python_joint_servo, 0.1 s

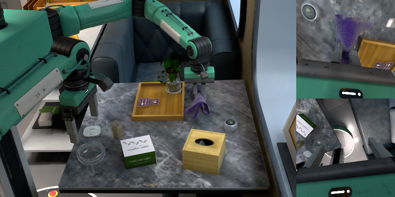R joints 104 54 -82 123 108 -102 72, 448 -224 1091, 0 0 -100, 0 -100 0, 110. L joints 92 49 -104 90 91 -77 -37, 639 319 866, 0 0 -100, -98 -22 0, 16. Torso joints 596. Camera 908 -956 1683, -30 79 -53, 95 31 -8
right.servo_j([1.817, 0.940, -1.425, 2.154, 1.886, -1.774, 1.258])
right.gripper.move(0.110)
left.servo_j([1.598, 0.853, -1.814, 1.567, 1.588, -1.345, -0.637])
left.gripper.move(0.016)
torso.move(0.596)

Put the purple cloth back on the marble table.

right.servo_j([1.816, 0.940, -1.426, 2.156, 1.884, -1.772, 1.258])
left.servo_j([1.604, 0.926, -1.807, 1.738, 1.572, -1.352, -0.531])
left.gripper.move(0.008)
torso.move(0.597)
